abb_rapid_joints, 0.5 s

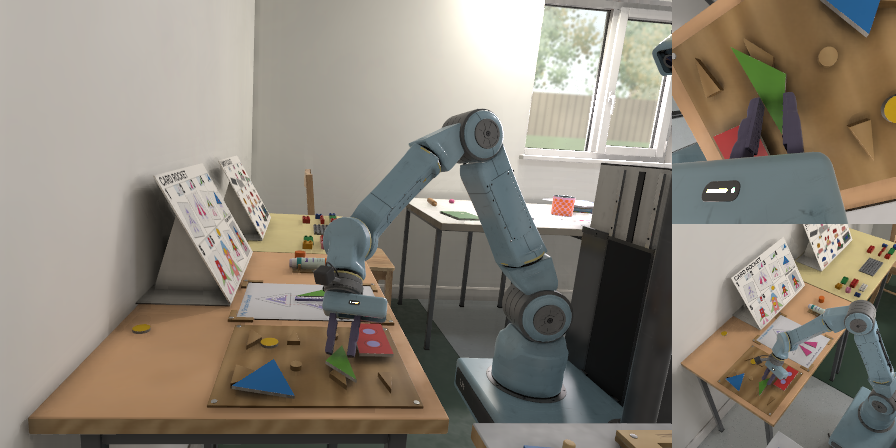R joints 3 23 21 113 40 40 69, 518 226 24, 15 62 -77, 97 -23 0, 23. Torso joints 253. Base. Camera 571 870 349, -7 -98 -19, -100 6 6
MoveAbsJ [3.0,23.1,21.5,113.3,39.7,40.3,68.6], vmax, fine, tool0;
g_MoveTo 23.2;
Set_torso [253.3];
Set_base [0.0,0.0,0.0];

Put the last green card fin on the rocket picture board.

MoveAbsJ [2.5,22.9,20.9,112.8,38.6,41.1,69.7], vmax, fine, tool0;
g_MoveTo 16.2;
Set_base [0.1,0.0,0.0];
